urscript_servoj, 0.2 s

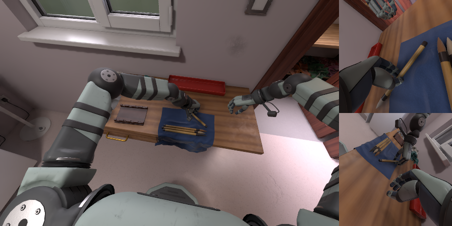R joints 104 44 63 71 48 -42 -129, 551 -243 879, -1 0 -100, 17 99 0, 10, tips 13 28 105, 18 51 105, 3 51 105, -11 51 102. L joints 100 10 56 83 26 5 -61, 553 -43 813, 1 0 -100, -68 73 0, 7, tips 13 -30 104, 17 -49 105, 4 -48 105, -11 -46 102. Torso joints 688. Base. Head 10 55. Camera 127 11 1410, 56 10 -82, 17 -98 0
servoj([1.8075, 0.7721, 1.1010, 1.2450, 0.8410, -0.7383, -2.2553]) # right
rq_move(223) # right
set_thumb([0.013, 0.028, 0.105]) # right
set_index([0.018, 0.051, 0.105]) # right
set_middle([0.003, 0.051, 0.105]) # right
set_ring([-0.011, 0.051, 0.102]) # right
servoj([1.7447, 0.1660, 0.9716, 1.4510, 0.4514, 0.0910, -1.0581]) # left
rq_move(234) # left
set_thumb([0.013, -0.030, 0.104]) # left
set_index([0.017, -0.049, 0.105]) # left
set_middle([0.004, -0.048, 0.105]) # left
set_ring([-0.011, -0.046, 0.102]) # left
set_torso([0.688])
set_base([0.000, 0.000, 0.0000])
set_head([0.1753, 0.9609])

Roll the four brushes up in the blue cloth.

rq_move(225) # right
set_thumb([0.012, 0.028, 0.105]) # right
set_index([0.018, 0.051, 0.106]) # right
set_middle([0.003, 0.050, 0.105]) # right
rq_move(255) # left
set_thumb([0.015, -0.047, 0.097]) # left
set_index([0.017, -0.039, 0.101]) # left
set_middle([0.004, -0.043, 0.103]) # left
set_ring([-0.010, -0.043, 0.101]) # left
set_base([0.000, 0.000, 0.0001])
